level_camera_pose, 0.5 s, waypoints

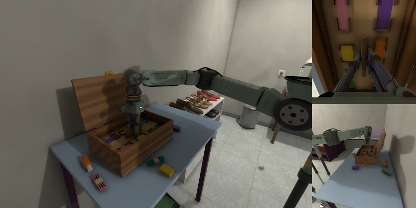R -93 366 614, 0 100 -1, -80 1 61, 17. Base. Camera 456, 1 36 93, 100 -3 0
R477592403500600499420501561017 B500500500

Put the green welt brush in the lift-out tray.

R479580410499600499415500553027
